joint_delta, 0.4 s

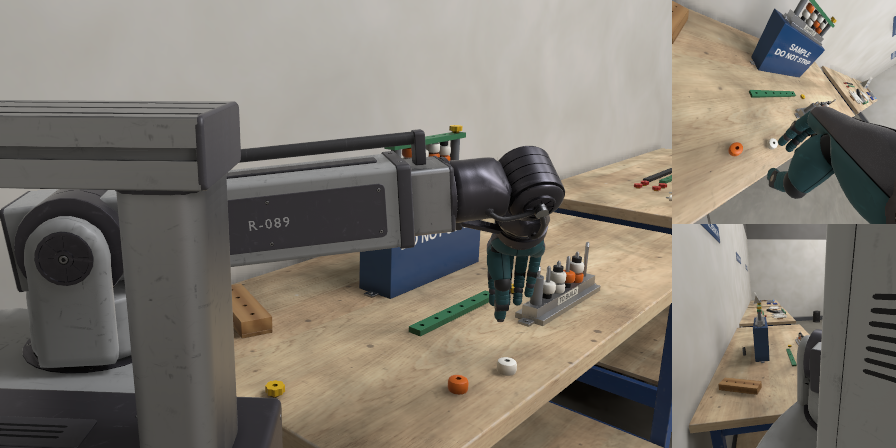R joints 80 95 30 35 -84 -74, 250 -499 163, 0 0 -100, 99 -11 0, 36, tips 15 22 122, 21 73 123, 4 73 123, -13 73 120, -28 76 108. Torso joints 670. Base. Camera -631 -323 526, 96 6 -27, 7 -100 0

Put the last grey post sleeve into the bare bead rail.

R398525486456567653499t500500500i500500500m500500500r500500500l500500501 B500500500
